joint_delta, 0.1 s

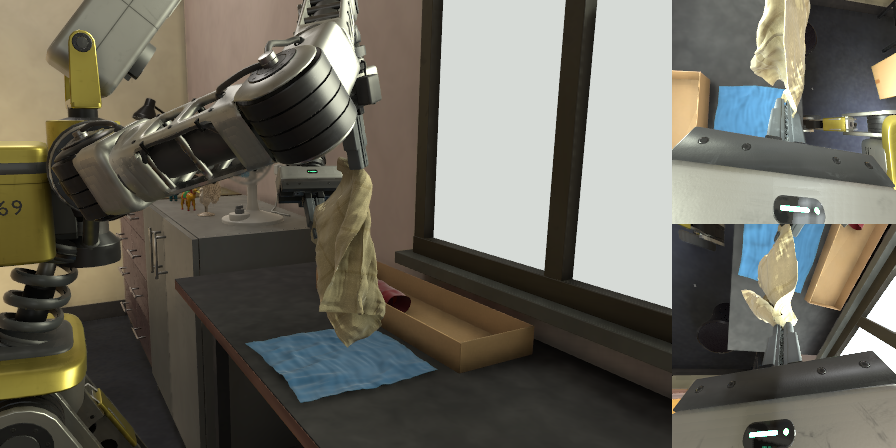R joints 117 60 -78 113 -72 107 -64, 380 -246 362, 23 5 -97, 83 51 23, 2. L joints 87 15 -78 98 -79 63 -19, 375 -131 234, -12 -64 -76, -98 17 1, 2. Torso joints 376. Base. Camera -2 -935 414, 44 88 -18, 89 -45 1

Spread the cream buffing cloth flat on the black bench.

R492476490523538469695503 L547589499584530560532499 B500500500
